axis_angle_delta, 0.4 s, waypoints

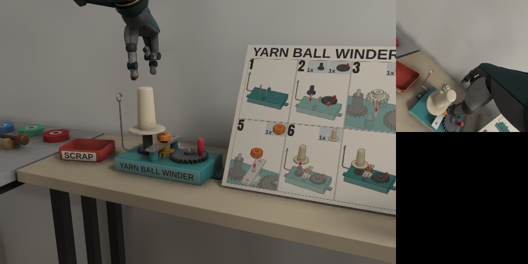R 661 -86 956, 0 0 -100, 99 -17 0, 43, tips 15 7 125, 16 85 125, 6 44 75. Base. Camera -150 -388 1062, 94 22 -27, 22 -97 -2

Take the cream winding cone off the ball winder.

position: 0.3 0.1 0.0; rotation: -0.35 -0.63 0.69 0.2; gripper: 3.4; thumb: 0.0 0.5 0.0; index: -0.1 -0.2 0.0; middle: 0.0 0.0 -0.1
base: 0.0 0.0 0.0
